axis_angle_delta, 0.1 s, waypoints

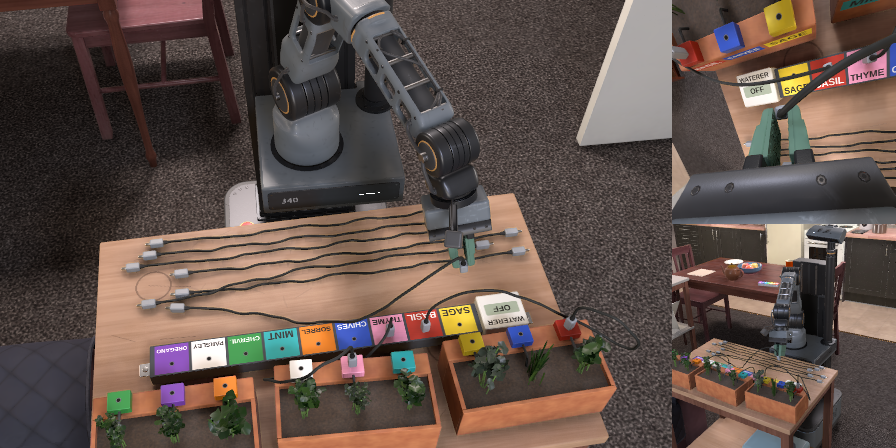R 538 206 928, 37 15 -92, -1 -99 -17, 12. Base. Camera 1196 -68 1886, -61 7 -79, 11 99 0

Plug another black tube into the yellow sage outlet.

position: 0.6 0.0 -3.1; rotation: -0.51 -0.63 0.58 13.3; gripper: 0.0
base: 0.1 0.0 0.0
